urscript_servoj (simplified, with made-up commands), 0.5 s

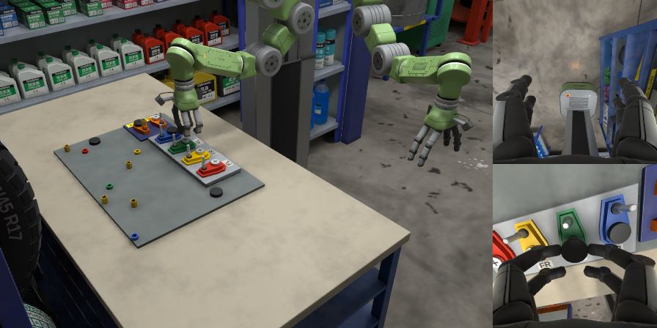R joints 84 -48 84 77 119 148 -139, 110 -496 77, -1 -1 -100, -100 9 1, 33, tips 18 -24 131, 18 24 131, -18 21 130, -18 -22 130. L joints -15 32 19 61 121 146 -134, 601 58 76, 0 0 -100, 0 -100 0, 126, tips 18 74 147, 18 -74 147, -18 -74 147, -18 74 147. Torso joints 743. Base. Camera 1335 -1005 826, -72 42 -55, 51 86 -1
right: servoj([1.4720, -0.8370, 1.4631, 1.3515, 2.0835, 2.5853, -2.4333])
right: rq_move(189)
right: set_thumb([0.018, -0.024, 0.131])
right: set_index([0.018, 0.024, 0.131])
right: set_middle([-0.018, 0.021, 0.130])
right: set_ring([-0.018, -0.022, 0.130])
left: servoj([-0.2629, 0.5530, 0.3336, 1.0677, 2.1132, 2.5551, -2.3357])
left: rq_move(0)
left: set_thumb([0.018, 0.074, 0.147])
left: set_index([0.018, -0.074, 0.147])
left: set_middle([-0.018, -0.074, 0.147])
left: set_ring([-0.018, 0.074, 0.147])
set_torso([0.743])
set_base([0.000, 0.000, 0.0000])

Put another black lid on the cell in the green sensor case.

right: servoj([1.4630, -0.8195, 1.3768, 1.3869, 2.1316, 2.5291, -2.3867])
right: rq_move(220)
right: set_thumb([0.018, -0.021, 0.130])
right: set_index([0.018, 0.021, 0.130])
right: set_ring([-0.018, -0.020, 0.130])
left: servoj([-0.2627, 0.5535, 0.3323, 1.0682, 2.1146, 2.5538, -2.3350])
